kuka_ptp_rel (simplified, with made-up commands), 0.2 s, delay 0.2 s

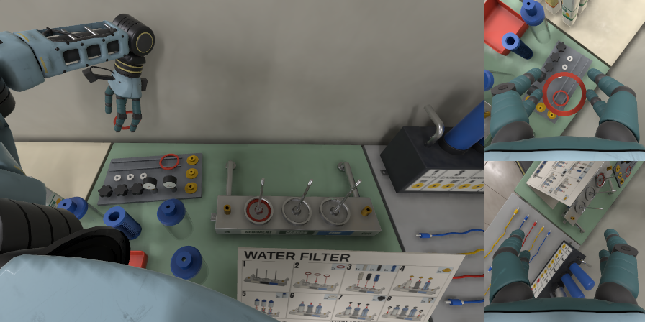R joints 35 106 -21 94 -47 96 115, 374 -434 1254, 12 47 -88, 34 81 48, 112, tips 19 -66 131, 19 66 131, -19 66 131, -19 -66 131. L joints 107 69 -120 79 87 -106 -112, 392 527 1069, -44 26 -86, 49 87 0, 66, tips 19 41 131, 19 -41 131, -19 -42 131, -19 42 130. Torso joints 811. Base. Head 25 54. Camera 118 31 1502, 53 25 -81, 42 -91 0

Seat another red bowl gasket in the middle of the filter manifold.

R: PTP_REL {A1 0.10, A2 0.08, A3 -0.12, A4 0.05, A5 0.06, A6 -0.03, A7 -0.03}
L: PTP_REL {A1 -2.33, A2 -4.30, A3 2.21, A4 -0.23, A5 6.97, A6 -1.63, A7 12.06}
L: GRIP(65.5)
L: SET_ring({ring_x 0.0, ring_y -1.0, ring_z 0.9})
